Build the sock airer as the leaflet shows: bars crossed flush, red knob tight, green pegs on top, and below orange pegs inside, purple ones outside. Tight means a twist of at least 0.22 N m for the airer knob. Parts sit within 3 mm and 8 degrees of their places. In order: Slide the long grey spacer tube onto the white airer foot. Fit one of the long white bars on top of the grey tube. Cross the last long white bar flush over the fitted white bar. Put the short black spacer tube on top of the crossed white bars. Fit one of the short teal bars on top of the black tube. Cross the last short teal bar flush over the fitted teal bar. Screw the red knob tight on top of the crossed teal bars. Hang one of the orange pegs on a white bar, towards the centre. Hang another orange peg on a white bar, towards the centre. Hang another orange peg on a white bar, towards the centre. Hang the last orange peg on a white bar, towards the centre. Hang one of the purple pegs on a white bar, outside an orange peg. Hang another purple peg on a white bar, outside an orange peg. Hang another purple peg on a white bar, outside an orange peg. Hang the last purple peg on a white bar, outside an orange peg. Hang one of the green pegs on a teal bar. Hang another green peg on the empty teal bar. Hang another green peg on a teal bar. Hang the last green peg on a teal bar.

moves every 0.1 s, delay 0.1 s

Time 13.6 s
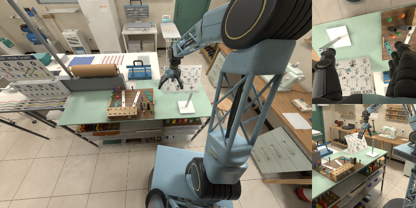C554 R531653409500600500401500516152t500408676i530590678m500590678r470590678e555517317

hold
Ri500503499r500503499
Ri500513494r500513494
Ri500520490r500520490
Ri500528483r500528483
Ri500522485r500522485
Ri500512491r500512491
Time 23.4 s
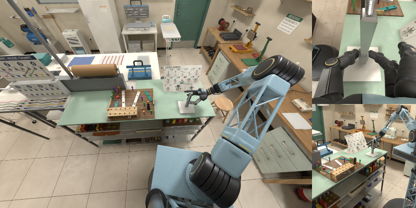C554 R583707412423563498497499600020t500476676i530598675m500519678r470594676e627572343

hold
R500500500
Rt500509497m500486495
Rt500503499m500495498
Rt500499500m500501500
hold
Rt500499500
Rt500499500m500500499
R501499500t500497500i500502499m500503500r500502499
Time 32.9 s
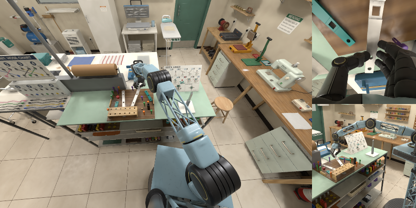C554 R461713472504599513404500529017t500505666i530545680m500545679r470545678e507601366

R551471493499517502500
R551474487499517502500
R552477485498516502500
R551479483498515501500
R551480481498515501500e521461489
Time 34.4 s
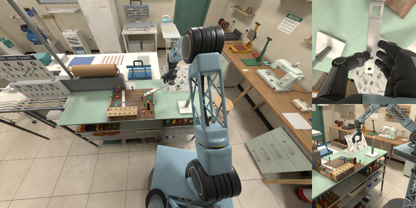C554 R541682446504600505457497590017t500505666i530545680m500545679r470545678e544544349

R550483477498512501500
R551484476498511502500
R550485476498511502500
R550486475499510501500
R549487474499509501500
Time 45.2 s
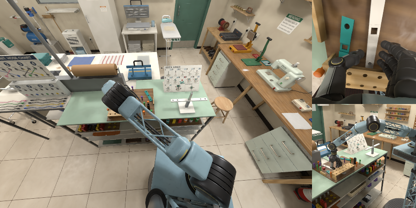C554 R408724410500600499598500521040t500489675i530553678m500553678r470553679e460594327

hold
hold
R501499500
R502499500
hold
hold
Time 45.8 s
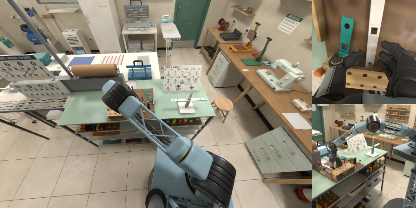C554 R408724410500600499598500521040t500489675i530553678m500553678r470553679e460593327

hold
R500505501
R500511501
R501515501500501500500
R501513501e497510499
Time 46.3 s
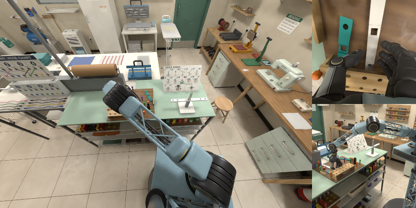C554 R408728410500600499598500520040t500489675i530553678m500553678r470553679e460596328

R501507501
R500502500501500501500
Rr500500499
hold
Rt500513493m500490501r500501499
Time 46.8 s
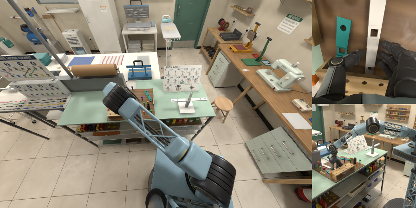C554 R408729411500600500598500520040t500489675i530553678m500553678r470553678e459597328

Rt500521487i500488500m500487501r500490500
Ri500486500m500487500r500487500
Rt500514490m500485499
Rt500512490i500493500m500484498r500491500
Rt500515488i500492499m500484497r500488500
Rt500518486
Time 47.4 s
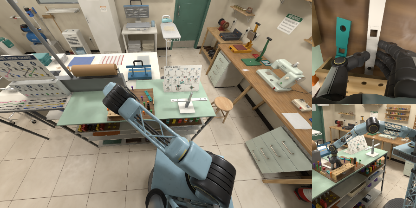C554 R409729411500600500598500520016t500504666i530544678m500544678r470544678e459597328

Rt500520485m500484497
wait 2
R508498503501501501500
R516494508503502501500
R522490516506503502500
R521488523507503502500
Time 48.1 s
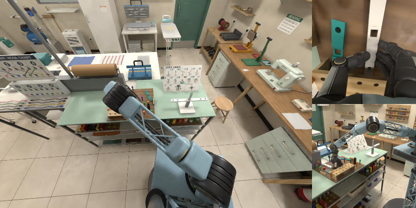C554 R414727414499600504598501518016t500505666i530544678m500544678r470544679e460593328

R519489532505502501500
R514490539502500500500
R510485540497497499500
R507477536493494499500
R512466523494496499500
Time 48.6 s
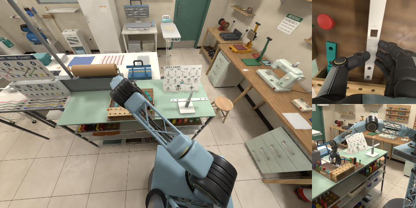C554 R420720432499600503598500520016t500505666i530544678m500544678r470544679e468598339

R521459508
R532458495
R543465490
R551475488500501500500
R553479487
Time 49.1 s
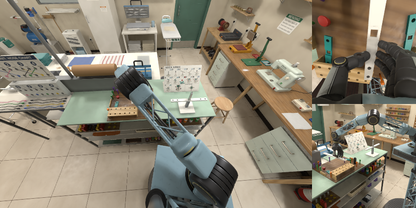C554 R438702432498600501598501521016t500505666i530544678m500544678r470544679e476576337

R552479486500502499500e516460489
R552480486e516464489
R553481486499501499500e518466491
R554481487499501499500e521467492
R554480487
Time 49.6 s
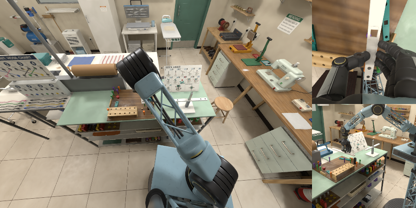C554 R466692425499600501598501519016t500505666i530544678m500544678r470544679e487556332

R552481487500501499500
R552481487500502499500
R553481487
R554481487499501499500
R554481487499501499500
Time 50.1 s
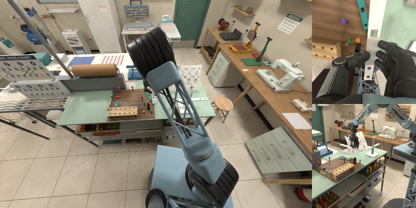C554 R493682418499600501599501516016t500505666i530544678m500544678r470544679e500541328

R552481487
R552480487500501499500
R553480487500502500500
R553481488
R553482488499501499500
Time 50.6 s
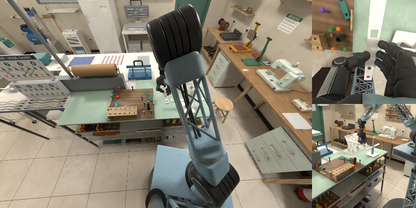C554 R521673412499600501599501514016t500505666i530544678m500544678r470544679e515529323

R553482487499501499500
R553483487e521486491
R554485487500502500500
R554488488500502499500
R556492488499502499500
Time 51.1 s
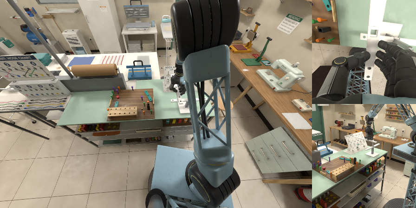C554 R549665405499600501599501512016t500505666i530544678m500544678r470544679e527522319

R556496488499502499500
R556500488500503500500
R554502489500503500500
R552503490500503499500
R542504492500502499500
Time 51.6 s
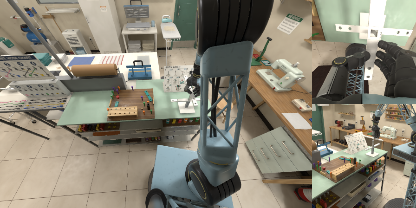C554 R577665399499600500600501507016t500505666i530544678m500544678r470544679e540520321

R530504494500502499500
R516502497
R506500499
hold
hold
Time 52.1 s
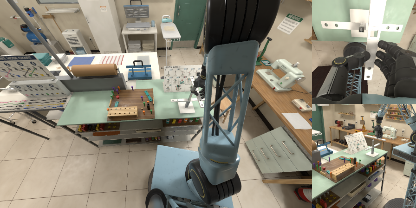C554 R586666398500600500600500505016t500505666i530544678m500544678r470544679e543521322

R490500500
R480502500501499499500
R478508500501499498500
R484513500
R494517501
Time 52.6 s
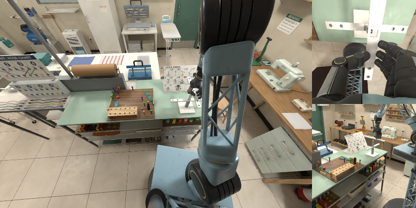C554 R579669398502600501600498506016t500505666i530544678m500544678r470544679e539521322

R499516500
R500510499
hold
hold
hold
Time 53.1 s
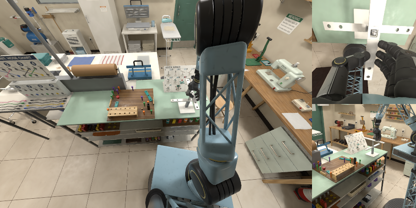C554 R578674398502600501600498506016t500505666i530544678m500544678r470544679e539523325

hold
R500501500
R500503500
R500504500
R500503500
R500503500
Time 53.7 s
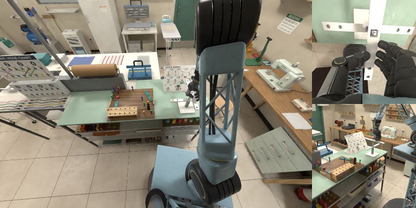C554 R578675398502600501600498506016t500505666i530544678m500544678r470544679e539524325

R500503500
R500502500
hold
hold
R500509500
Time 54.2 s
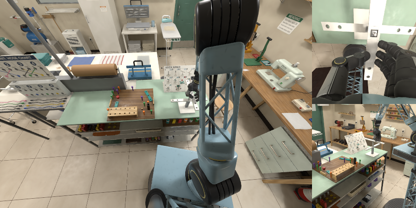C554 R578676398502600501600498506016t500505666i530544678m500544678r470544679e539524326

R500519500
R500526500
R501527500
R501528499
R500528499
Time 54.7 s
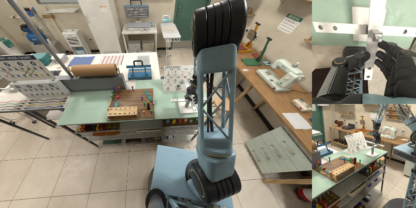C554 R578689398502600500600498506016t500505666i530544678m500544678r470544679e540530334

R500524500
R501519500
R501510500501499500500
R500504499
hold
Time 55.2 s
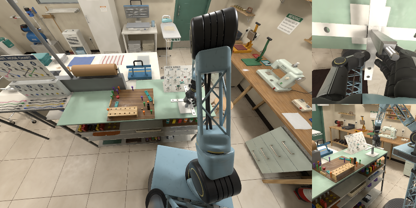C554 R578697398502600501600498507016t500505666i530544678m500544678r470544679e542534339

hold
R500500500500501500500
R499500501500502500500
R499501501
R499503500
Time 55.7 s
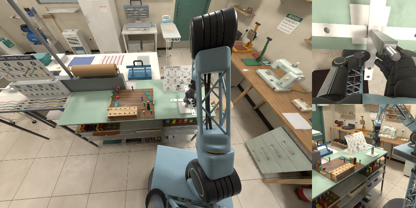C554 R578697398502600501600498505016t500505666i530544678m500544678r470544679e541535340

R500504500
R501503500
hold
R500500500
hold
hold
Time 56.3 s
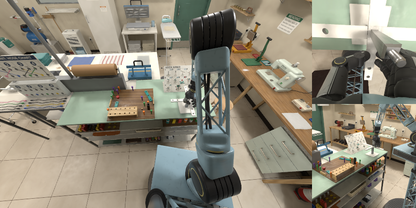C554 R578699398502600501600498505016t500505666i530544678m500544678r470544679e542536341

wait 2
R500501500
R500502500
R500503500
R500502500
R500500500
hold
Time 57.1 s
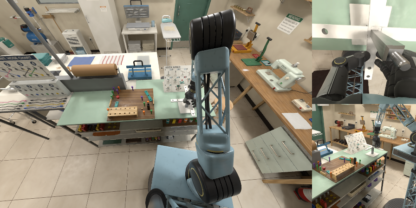C554 R578700398502600501600498505016t500505666i530545678m500544678r470545679e542536341

hold
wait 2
Rt500503498i500499500m500499500r500495500
Rt500479511i500510500m500514500r500510500
Rt500474512i500515500m500516500r500515500
Rt500473511m500515499
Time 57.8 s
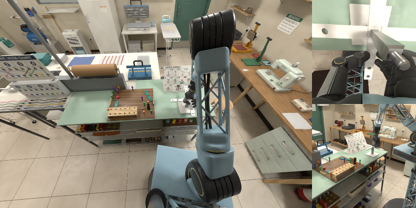C554 R578700398502600501600498505028t500498671i530549678m500550679r470548679e542536341

Rt500487505i500503500m500502500r500504499
Rt500501500i500496500m500495500r500497499
Rt500508498r500495499
Ri500496500
Rt500506498m500498500
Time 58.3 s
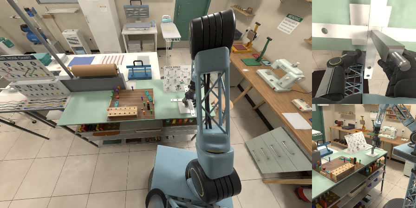C554 R578700398502600501600498505046t500485677i530554678m500554678r470554678e542536341

hold
hold
hold
R500490497
R498479494
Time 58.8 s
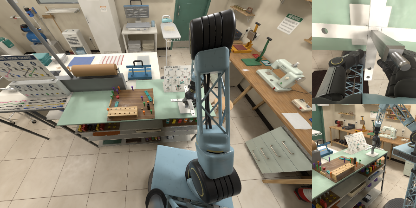C554 R578700398502600501600498505041t500489675i530553678m500553678r470553678e542535340

R496465488
R494456482500499500500
R492447482499495500500
R489445484499489500500
R486456494499480500500
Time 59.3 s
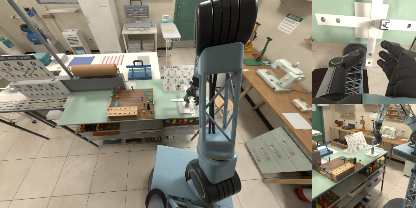C554 R575678391502600501599498510041t500489675i530553678m500553678r470553678e540520320

R484473501499471500500
R483490507498467500500
R483501509498467500500
R481513511499467501500
R480522513500467501500
